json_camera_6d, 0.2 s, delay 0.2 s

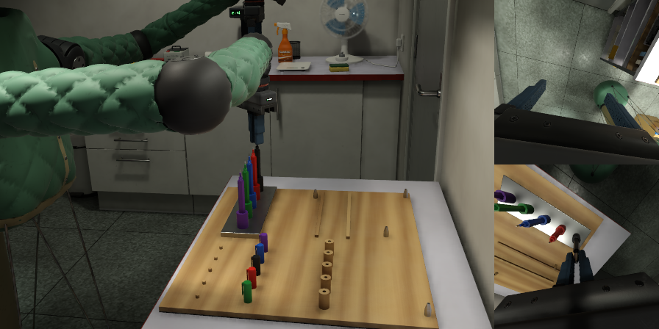R 24 -64 1351, 4 94 34, -56 -26 79, 10. L 27 -387 1786, 4 94 33, -18 34 -93, 110. Base. Camera 555, -4 -94 -34
{"right": {"position": [0.024, -0.064, 1.351], "rotation": [-0.829, 0.216, -0.516, -0.558, -0.259, 0.789], "gripper": 0.010}, "left": {"position": [0.027, -0.387, 1.786], "rotation": [0.984, 0.025, -0.179, -0.177, 0.336, -0.925], "gripper": 0.110}, "base": [0.000, 0.000, 0.000]}

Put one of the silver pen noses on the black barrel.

{"right": {"position": [0.024, -0.057, 1.354], "rotation": [-0.829, 0.217, -0.515, -0.558, -0.258, 0.789], "gripper": 0.000}, "left": {"position": [0.027, -0.387, 1.786], "rotation": [0.983, 0.024, -0.179, -0.177, 0.337, -0.925], "gripper": 0.110}, "base": [0.000, 0.000, 0.000]}
